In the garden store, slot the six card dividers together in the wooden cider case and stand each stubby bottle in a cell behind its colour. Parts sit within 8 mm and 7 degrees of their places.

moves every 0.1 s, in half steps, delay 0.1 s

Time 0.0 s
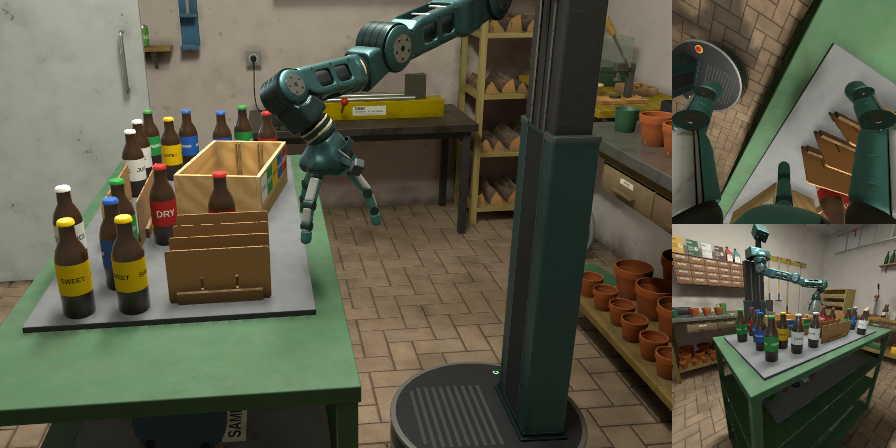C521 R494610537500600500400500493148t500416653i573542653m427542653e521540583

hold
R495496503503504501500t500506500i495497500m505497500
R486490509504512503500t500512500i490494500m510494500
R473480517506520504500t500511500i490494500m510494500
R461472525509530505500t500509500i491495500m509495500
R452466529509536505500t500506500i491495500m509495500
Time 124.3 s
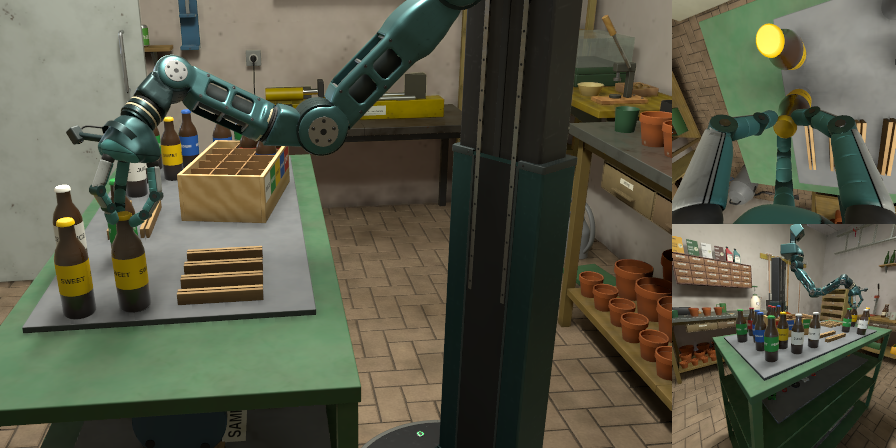C521 R411594508484596476554529579020t500483650i516509650m483510651e490569548

R513418542500508500500
R521418568500512500500
R528436588500514500500
R532454602500518500500
R532464606499520498500
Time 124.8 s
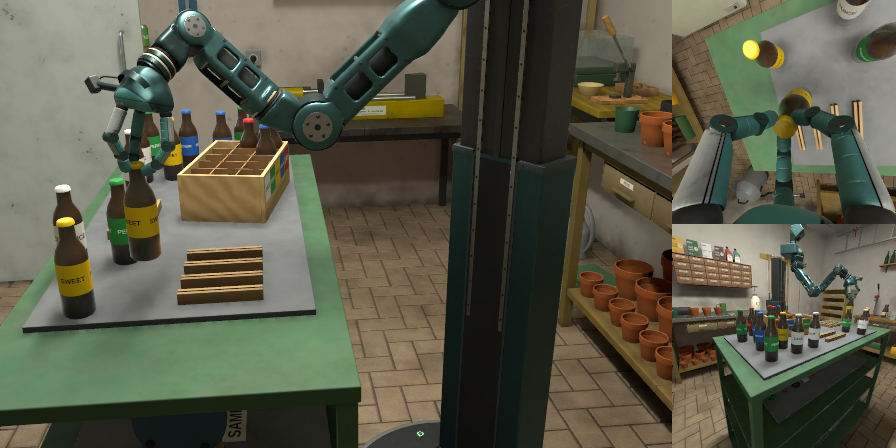C521 R416577526480595478562530573020t500483650i516509650m483510651e489570556

R533474608501522497500
R533480608502522499500
R533482608502524499500
R534482610500524500500
R534484610499526498500
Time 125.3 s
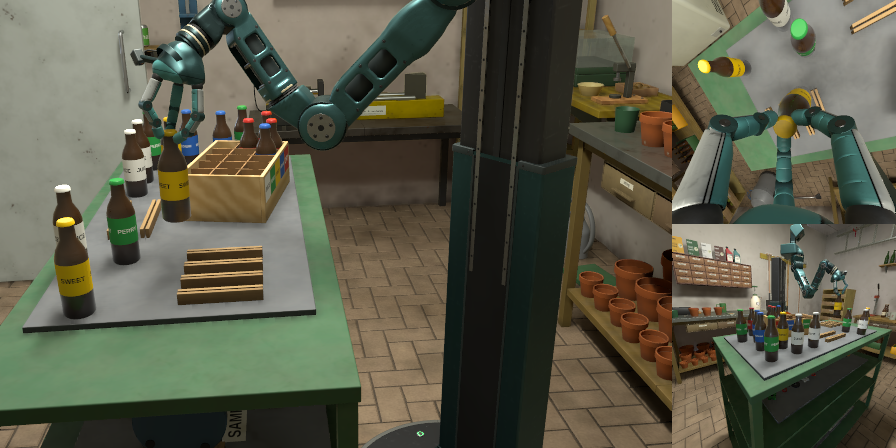C521 R424572555476595482576530558020t500483650i516509650m483510651e493573569

R534482610502526499500
R533482608502526499500
R533482608502526499500
R533482608500528500500
R533480608500528500500
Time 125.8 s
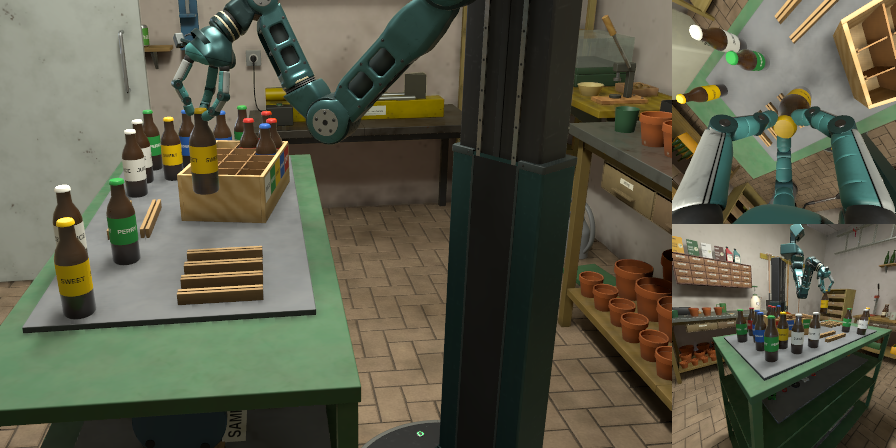C521 R433568584473596488588530538020t500483650i516509650m483510651e498573583

R532480606502528499500
R532482606502528499500
R533482608500528500500
R533482608500526500500
R533480608502526499500
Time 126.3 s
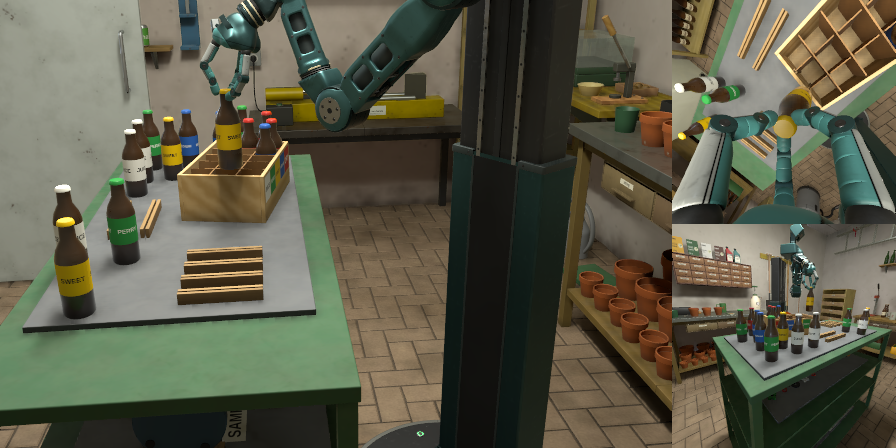C521 R441564613471596495594529515020t500483650i516509650m483510651e502570597

R535482607502526499500
R533484608502526499500
R532490606500524500500
R530504597500522500500t500522488i468483476m532483476
R526520583502518499500i468483476m532483476
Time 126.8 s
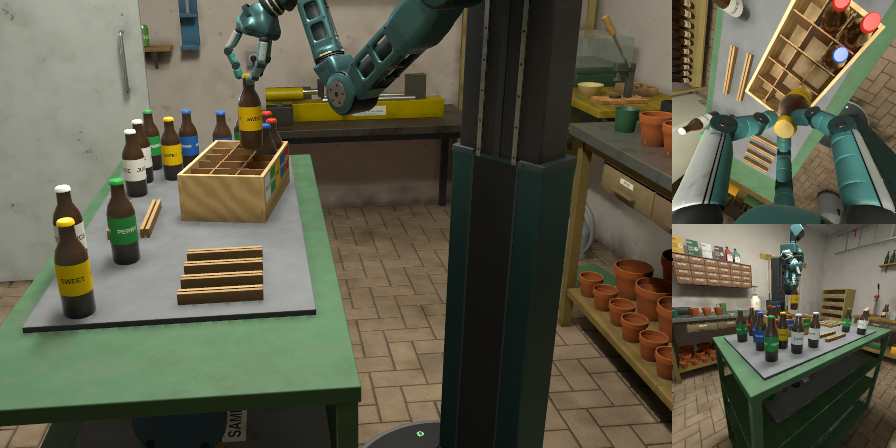C521 R449562642471596501595529493020t500483650i516509650m483510651e508565609

R518530553503512501500i468483476m532483476
R509530524503506501500i468483476m532483476
R503518505i468483476m533483475
Ri468483476m533483476
Ri468483476m533483476
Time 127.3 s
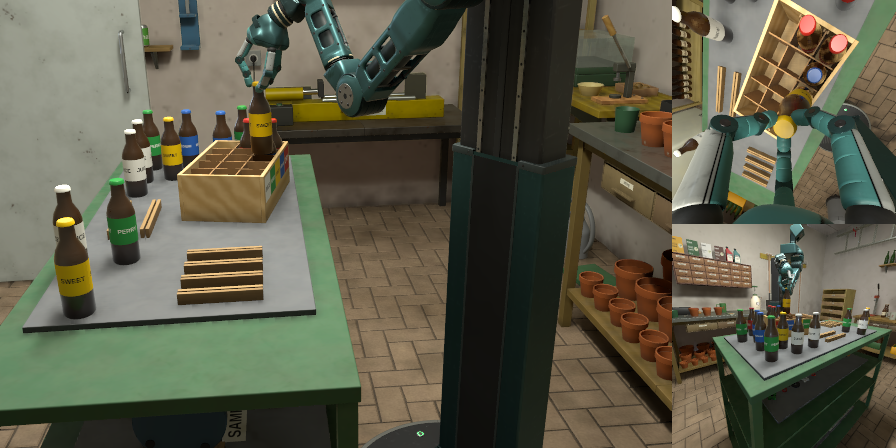C521 R451568649471596504595529488020t500483650i516509650m483510651e511567610

Ri468483476m533483476
Ri468483476m533483476
Ri468483476m533483476
Ri468483476m533483476
R501498497i468483476m533483476
Ri468483476m533483476
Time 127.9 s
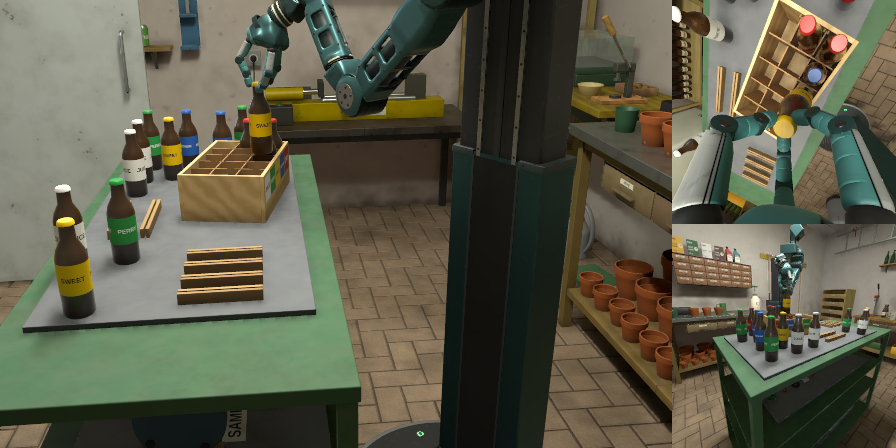C521 R451568649471596504595529488020t500483650i516509650m483510651e511567610

Ri468483476m533483476
Ri468483476m533483476
Ri468483476m533483476
R502502499498500501500i468483476m533483476
R504510498496500502500i468483476m533483476
R504518498t500520489i470485479m530485479
R502520499t500518490i472486480m529486480
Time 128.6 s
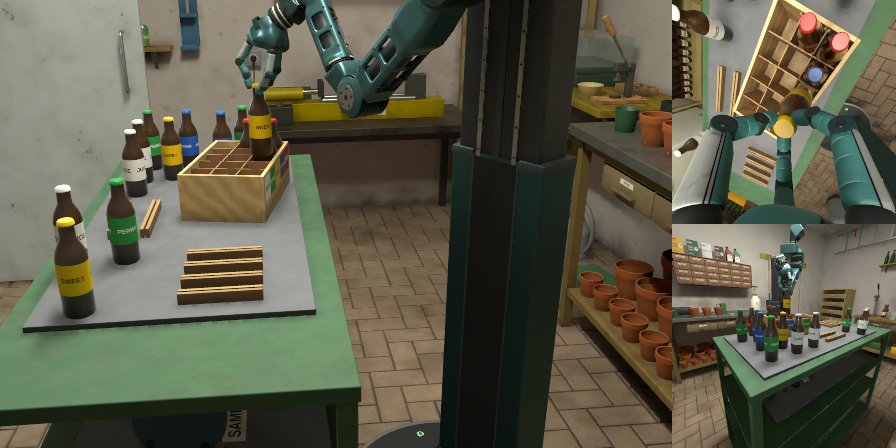C521 R451570649471596503595529487020t500483650i516509650m483510651e512568609

R502530499t500517491i473487482m528486482
R502542499i474487483m527487483
R502556499t500516492i474487483m527487483
R502568499i474488484m526487484
R502572499i475488484m526488484
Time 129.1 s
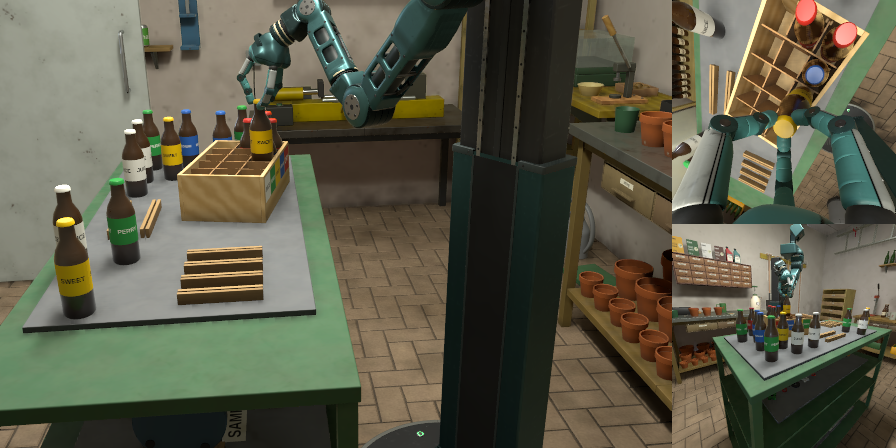C521 R451582649471596503595529487020t500483650i516509651m483510651e516574604

R501566497i475488484m526488484
R501550497t500515492i475488484m525488484
R502534499i476489485m525488485
R500516500t500515493i476489485m525488485
R500504500i476489485m525488485
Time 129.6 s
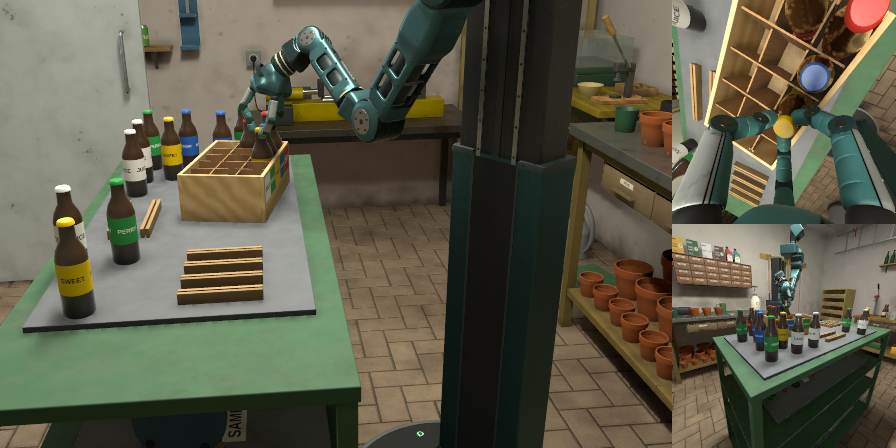C521 R451596649471596503595530488020t500483650i516509651m483510651e520578599

Ri476489485m525488485
R502500499i476489485m525489485
Rt500514493i476489486m524489486
Rt500507497i487494494m513494494
Rt500501500i499500500m501500500
Rt500499500i501500500m499500500
Rt500498500i501501500m499501500
Ri501501499m499501499
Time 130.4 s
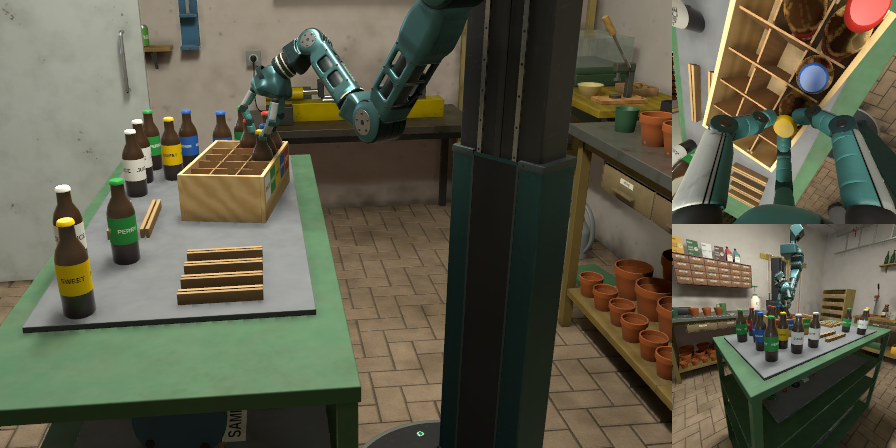C521 R452596649470595503595530488025t500480651i518511651m481511652e520578599

Rt500497500i502501500m498501500
R499500498i502501500m498501500
Ri501501500
hold
R500498500
R500486500
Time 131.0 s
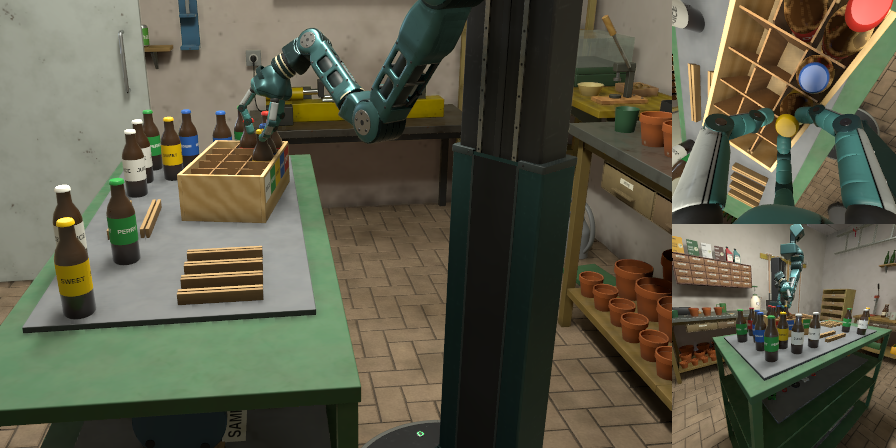C521 R451596649471596503595530488030t500478651i521512651m479512652e520578599

R499470498i499500499
R494446492501498502500
R486432480500494500500
R470442454500488500500t500499500
R454460431500484500500t500498500i501501501m499501500
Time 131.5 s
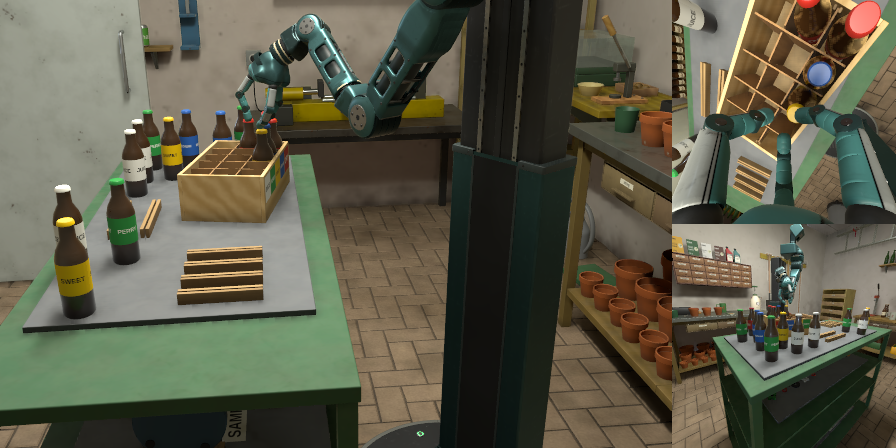C521 R449584646470595502595530490030t500478651i520512650m479512652e515575602

R443482416500478500500t500497501i502501502m498501501
R441496411500476500500t500497501i502501502
R440506409500476500500
R440508409500476500500i501501500
R440510409500476500500
